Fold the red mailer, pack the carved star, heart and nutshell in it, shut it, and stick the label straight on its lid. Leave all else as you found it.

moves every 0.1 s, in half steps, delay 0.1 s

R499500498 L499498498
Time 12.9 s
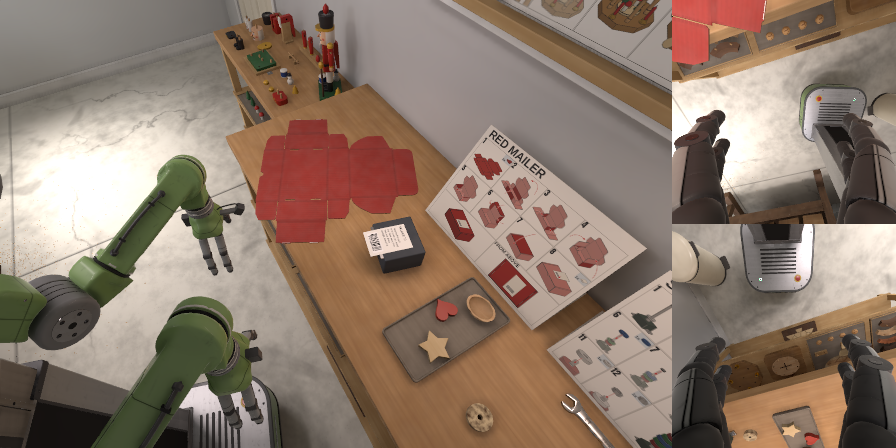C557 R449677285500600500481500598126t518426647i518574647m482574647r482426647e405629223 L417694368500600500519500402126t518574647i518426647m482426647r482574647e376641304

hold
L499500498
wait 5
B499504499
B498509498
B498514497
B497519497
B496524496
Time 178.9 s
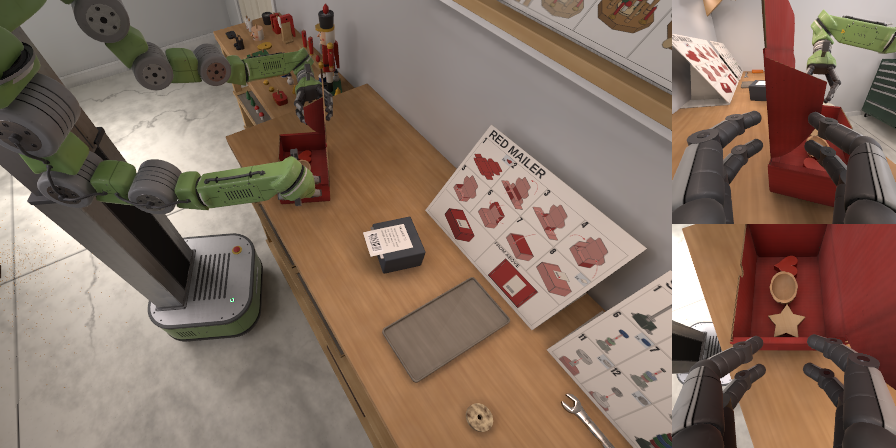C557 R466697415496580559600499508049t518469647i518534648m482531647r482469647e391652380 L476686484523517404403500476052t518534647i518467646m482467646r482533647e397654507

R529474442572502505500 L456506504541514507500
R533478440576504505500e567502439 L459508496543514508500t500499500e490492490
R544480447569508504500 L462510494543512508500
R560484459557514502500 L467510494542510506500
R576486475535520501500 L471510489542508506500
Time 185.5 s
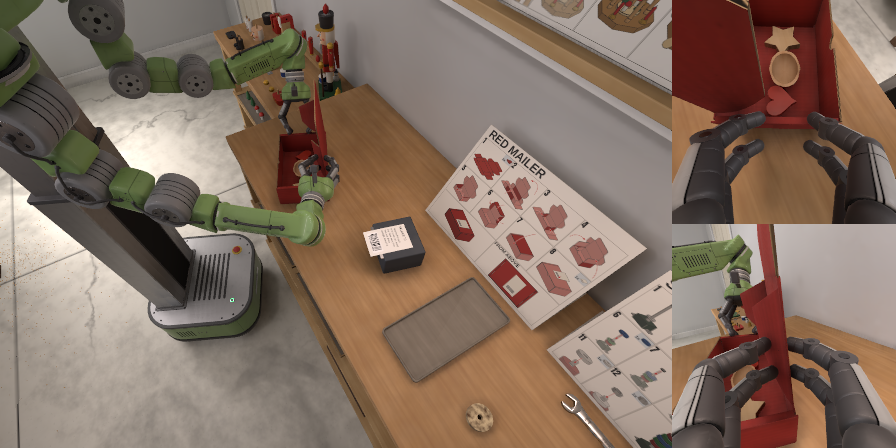C557 R482686426514514598599499486014t518479643i518509642m482512644r482485642e400658375 L461701483503584445400501496045t519533646i518471645m482469646r482532646e387655493

R496422433471494498500t500499501i500503501m500503500r500498501
R497394458452502493500t500498502i500512504m500511502r500495502
R493386488440510488500t500498503i500514505m500512503r500493503
R486396515436518484500t500498503i500512504m500510503r500493503
R478406542434526485500t500498502i500508502m500506502
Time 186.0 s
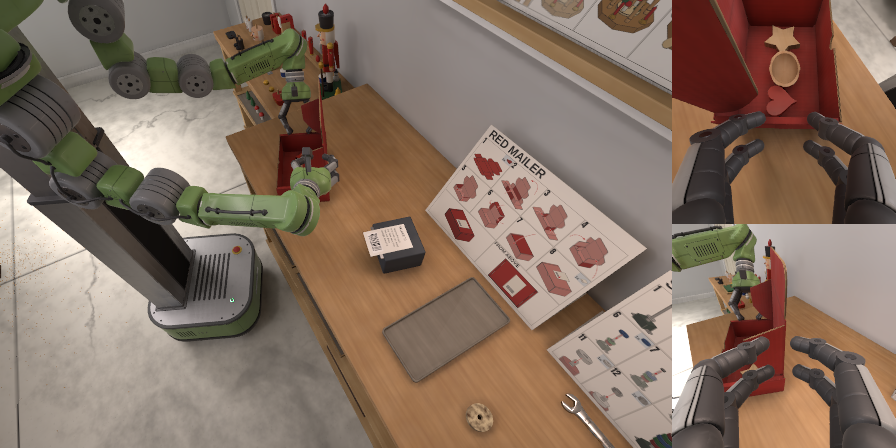C557 R481665410516544588599490487025t518476645i518517644m482520644r482479644e397648372 L461701483503584446400501496045t519533646i518471645m482469646r482532646e387655493

R474408568435530487500
R480412590437528490500
R490418604435520495500r500499500
R507436609435508498500m500501500
R527460609434494501500
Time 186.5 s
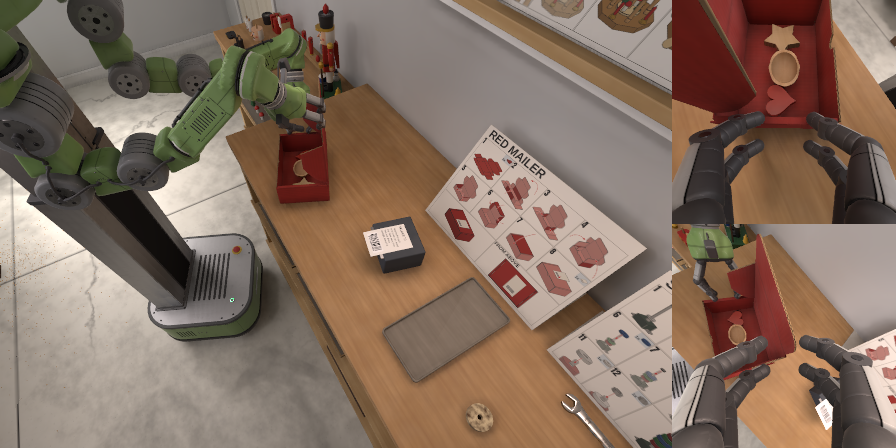C557 R477645425538580547593470477034t518475647i518525646m482525646r482475646e392636389 L461701484503584446400501496046t519532646i518471645m482469646r482532646e387655493

R534484596441486501500
R532500572454482501500
R524510542472484500500
R511508515488492500500
hold
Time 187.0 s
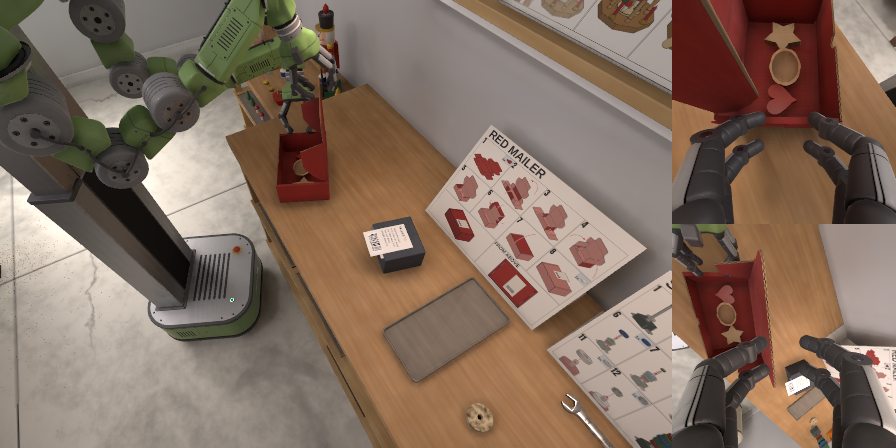C557 R484638449536593502593464504035t518475647i518525646m482526646r482474646e406619412 L461701484503584445400501496045t519533646i518472645m482469646r482532646e387655493

hold
hold
hold
hold
R503504501
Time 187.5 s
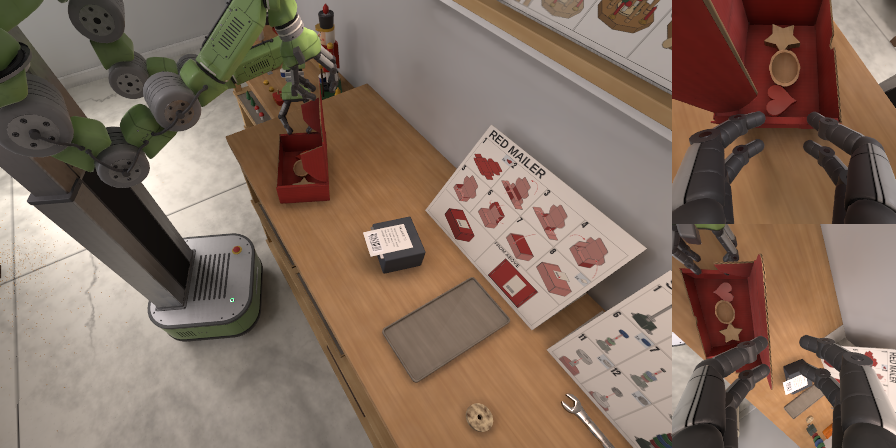C557 R484639449536593502593464505035t518475647i518525646m482526646r482474646e406619412 L461701484503584446400501496046t519533646i518471645m482469646r482532646e387655493

hold
hold
hold
hold
R493524499500500496500t500503500i500498500m500498500r500502500
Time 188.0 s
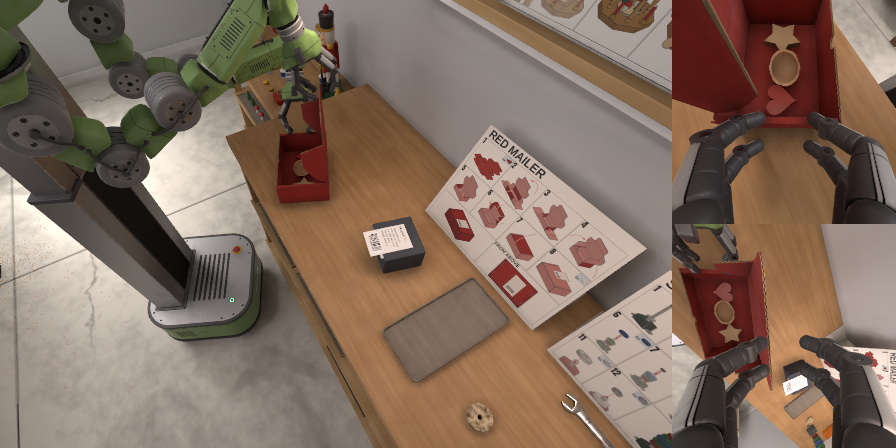C557 R484639449536593502593464505035t518475647i518525646m482526646r482474646e406620412 L461701484503584446400501496046t519533646i518471645m482469646r482532646e387655493

R486546499500500491500t500505500i500496500m500495500r500504500
R488554500501500493500t500505500r500504500
R497546499t500505500i500496500m500496500r500504500
R502530499t500505500i500496500m500496500r500504500
Rt500505500i500496500m500496500r500504500
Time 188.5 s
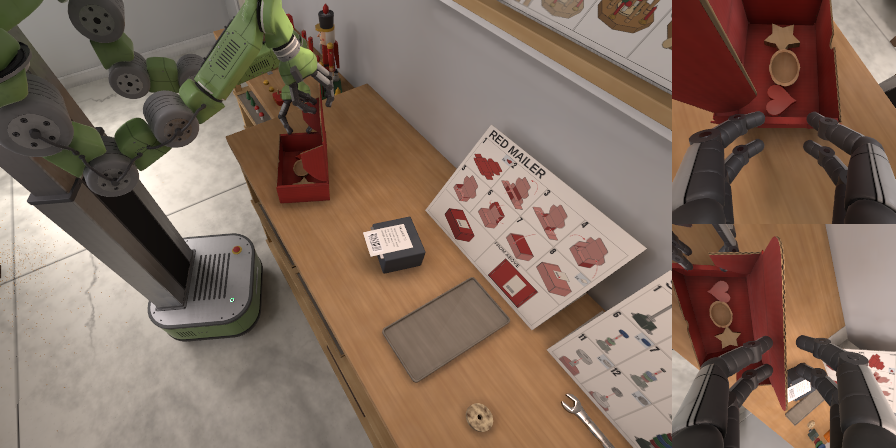C557 R482650449540592502592460505024t518481647i518521646m482521646r482479646e401630411 L461701484503584446400501496046t519532646i518471645m482469646r482532646e387655493

R500502500t500505500i500496500m500496500r500504500
Rt500505500i500496500m500496500r500504500
Rt500505500i500496500m500496500r500504500
Rt500505500i500496500m500496500r500504500
Rt500505500i500496500m500496500r500504500
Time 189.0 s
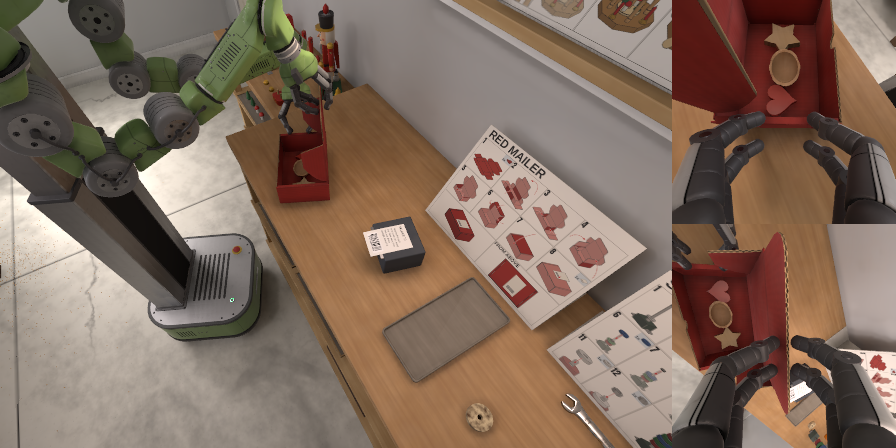C557 R482650449540592502592460505010t518489647i518515646m482515646r482485646e401630410 L461701484503584446400501496045t519533646i518471645m482469646r482532646e387655493

Rt500505500i500496500m500496500r500504500
Rt500505500i500496500m500495500r500504500
R497502502500500496500t500501499i500496500m500495500r500504500
R477508499502500483500t500500499i500501500m500500499r500504500
R456512500503500468500m500501499r500505500
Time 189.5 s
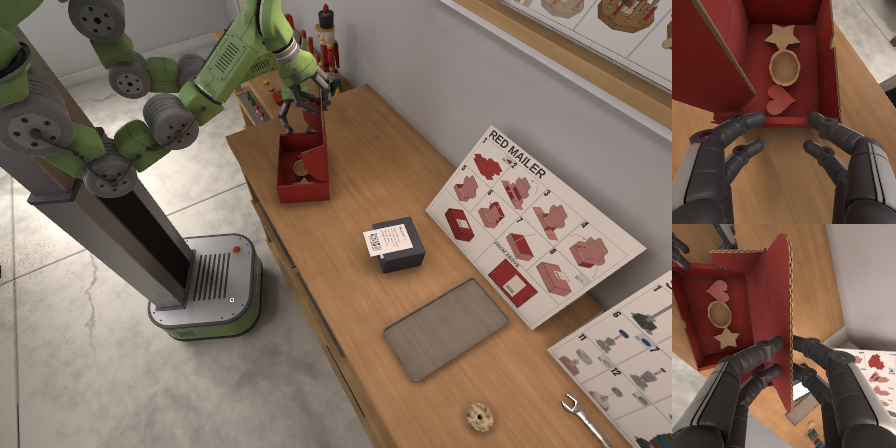C557 R482651449543590502590457505002t518493647i518511647m482511647r482490646e401631410 L461701484503584446400501496045t519533646i518472645m482469646r482532646e387655493

R455518498501500458500i500501500r500505500
R468522500501500453500t500504498i500492497m500492497r500505497
R489530501501500453500t500512494i500479491m500479491r500516491
R508540502501500453500t500519489i500469483m500469483r500525484
R525554504502500455500t500518490i500467481m500466481r500526483
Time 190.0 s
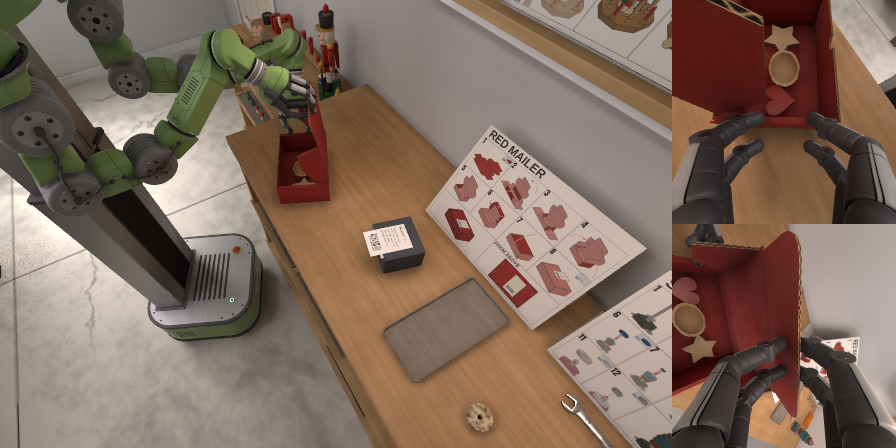C557 R475654448575566504566425503000t518497644i518512647m482512646r482496644e382652403 L461701483503584446400501496045t519532646i518470645m482469646r482532646e387655493

R539570508500500456500m500467481
R552582510499500462500r500522486
R558584509500498468500i500468482
R553576509500498472500t500517490i500469483m500469483r500524484
R544564509501498477500
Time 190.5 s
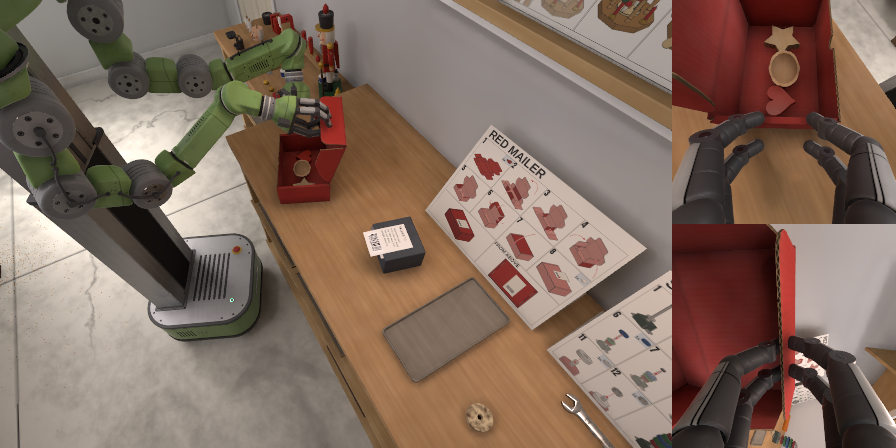C557 R485667448593538504538407501000t518497645i518510645m482511645r482497644e374667397 L461701483503584446400501495045t519532646i518470645m482469646r482532646e387655493

R526546508t500518488i500471484m500471484r500526482
R507528508499498498500
R497520506499498503500
hold
hold
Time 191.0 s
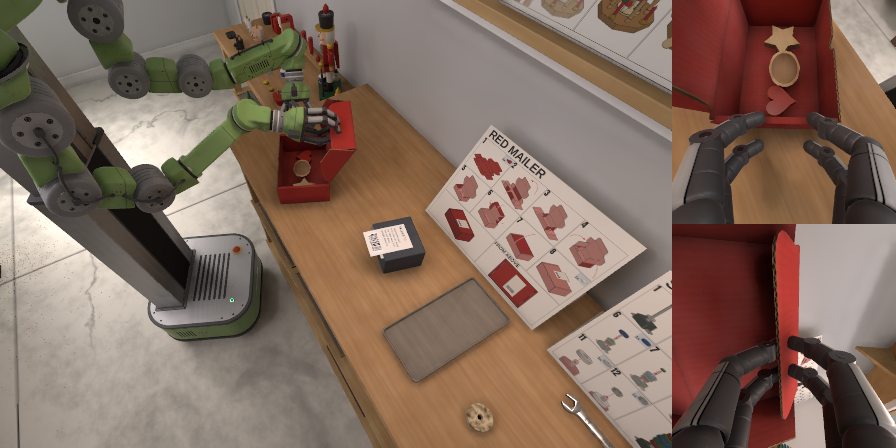C557 R492673448597525505525403501000t518497645i518511646m482511645r482497645e374670396 L461701483503584446400501495045t519532646i518471645m482469646r482532646e387655493

R497514506t500516490i500476488m500476488r500522485
R495512507t500506497i500490497m500490497r500509496
R494512506t500499500i500501500m500501500r500499500
R492508507499500507500t500499500r500499500
R490498506499500507500t500499500i500501500m500501500r500499500
R483488503499498510500t500498499i500501499m500501499r500498499
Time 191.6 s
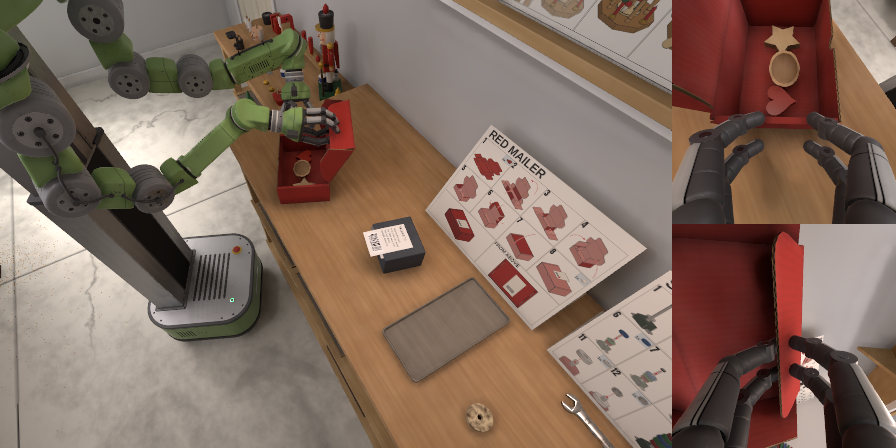C557 R490673449596527505527404501003t518495646i518513646m482513646r482495646e374670396 L461701483503584446400501495045t519532646i518471645m482469646r482532646e387655493

R469476502498498517500t500494500i500504500m500504500r500494500
R457464501498500522500t500487501i500511500m500511500r500486501
R447464500499500519500t500482501i500518500m500518500r500482501
R442468499499500514500t500483501i500521499m500522500r500482501
R440470500498500513500t500489500i500514499
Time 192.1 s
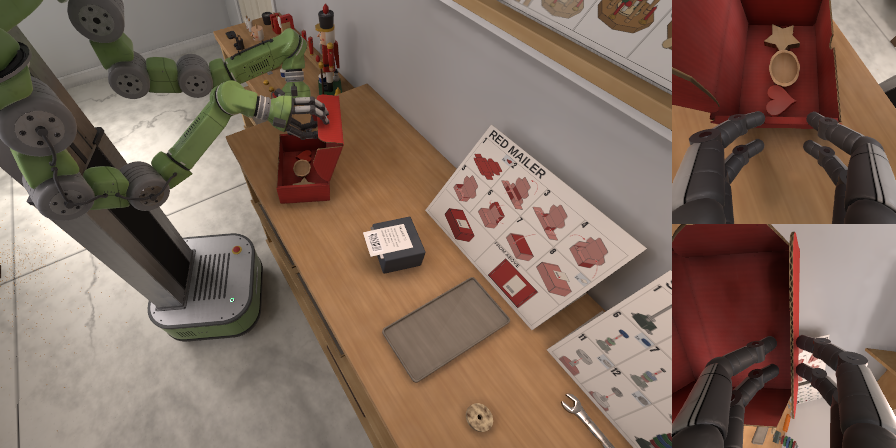C557 R481666448592539505539408502027t518482646i518524646m482525646r482483646e371667395 L461701484503584446400501495045t519532646i518471645m482469646r482532646e387655493

R446466503498502517500i500503500m500504500r500493500
R485448518499502535500i500496501m500495500
R523430536497502552500t500499500i500494501m500492500
R541428539497500552500i500495500m500494500
R537442532497498543500m500496500
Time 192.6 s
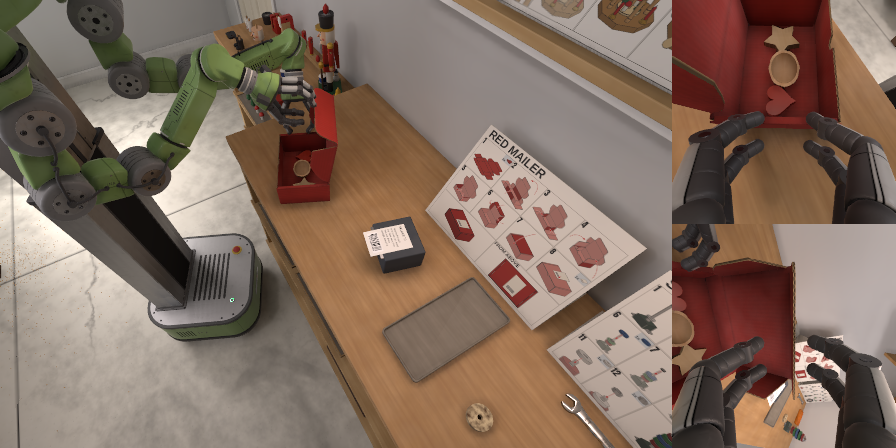C557 R473654452579562504562421503047t518470646i518533647m482534646r482470646e378656403 L461701483503584446400501495045t519532646i518470645m482469646r482532646e387655493

R522466518499498526500i500498500
hold
hold
hold
hold
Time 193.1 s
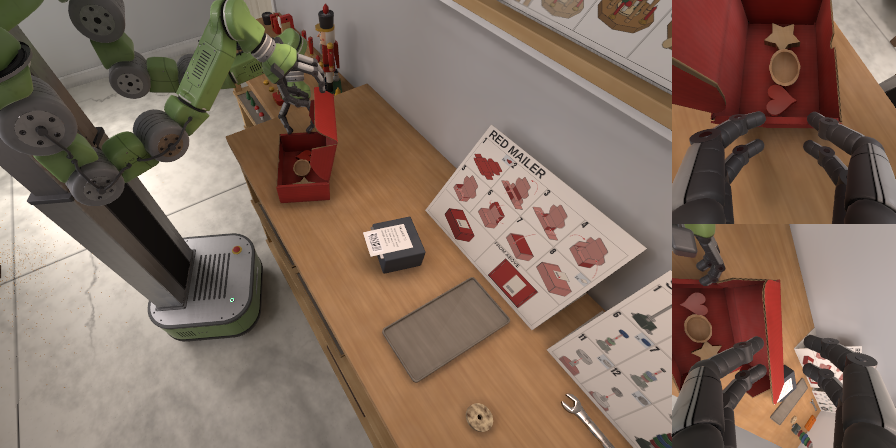C557 R477647456564577503576436504044t518470647i518530647m482530646r482470646e390642411 L461701484503584446400501496045t519533646i518471645m482469646r482532646e387655493

hold
R533502502499500514500
R562506504500500528500
R558522504499500526500
R531542501500500521500
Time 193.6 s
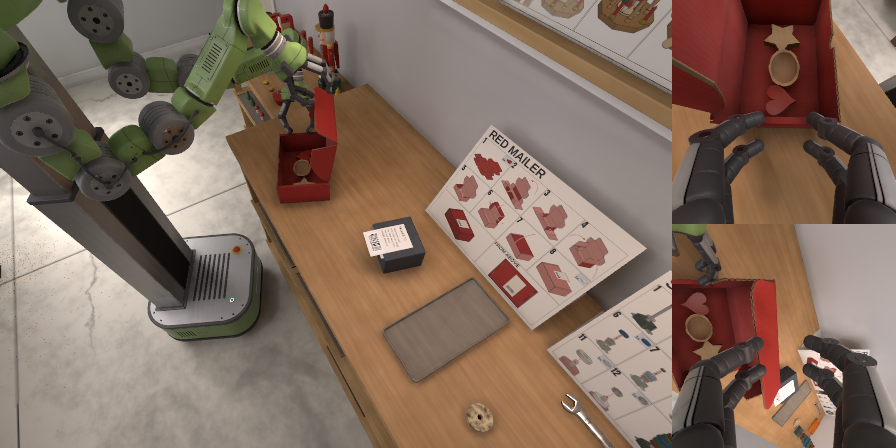C557 R483647456556583503583444504044t518470647i518530647m482530646r482470646e397636414 L461701484503584446400501495045t519532646i518471645m482469646r482532646e387655493

R490540499500500521500
R457532497499500523500
R446534498498498529500
R449542499498498533500
R452546497499500526500
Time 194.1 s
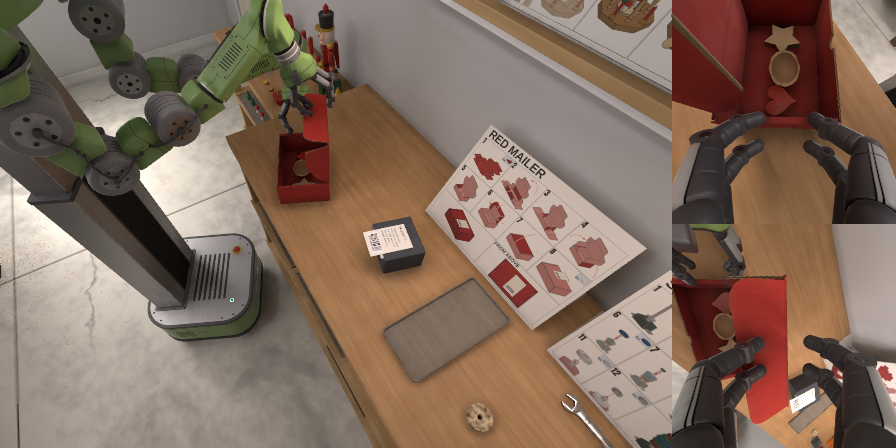C557 R479657456536593502593463505042t518471646i518530647m482530646r482470646e400631413 L461701484503584446400501496045t519532646i518471645m482469646r482532646e387655493

R452548497498500517500
R451550498499500503500t501498500
R449550499501500490500t500499500r500498501
R453548499501500477500r500497501
R461544499502500467500t500501500
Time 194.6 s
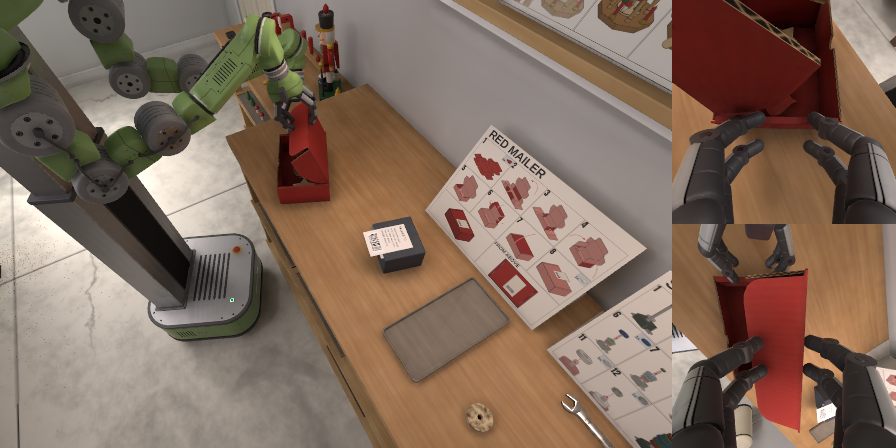C557 R466670455528596502596472505045t519469646i518530647m482530646r482472646e392637409 L461701483503584445400501496045t519533646i518471645m482469646r482532646e387655493

R462542498502500462500r500498501
R464542497502500460500
R469542499502500460500r500499501
R472542500502500460500
R477542499502500460500i500499500m500499501r500500501
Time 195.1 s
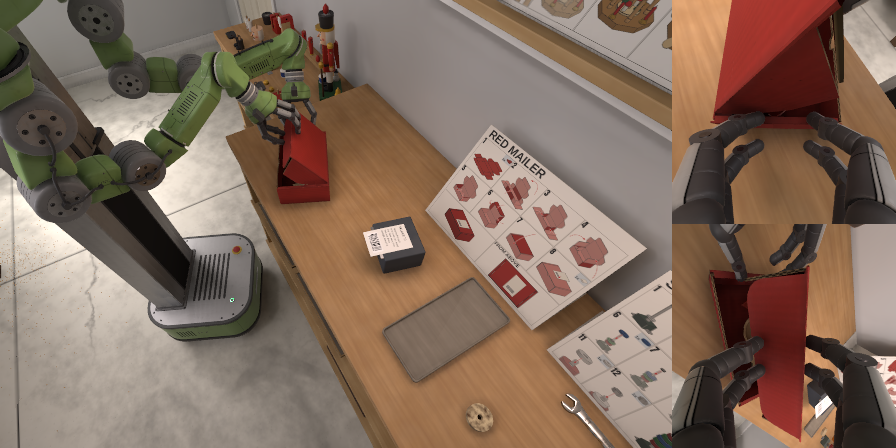C557 R457679455555583504583444504044t519470646i518531647m482530646r482469647e372655399 L461701483503584446400501495045t519532646i518471645m482469646r482532646e387655493

R481542499501500461500
R486540499501500465500r500501500e464544461 Le495506496
R488538500501500469500i500498500
R488538500501498474500r500502500
R488536500502498478500m500498499r500502500
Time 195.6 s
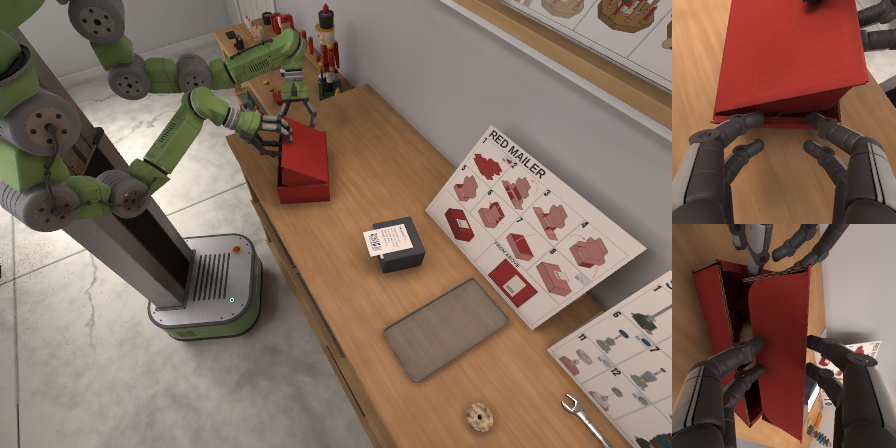C557 R451689454581558504558419503044t519470646i518531647m482531647r482468647e361667388 L461701483503584446400501495045t519532646i518470645m482469646r482532646e387655493

R494526501
R498512501500500496500m500497499
R501504502i500497499r500503499
Rm500497499
R503502501499500503500i500496499
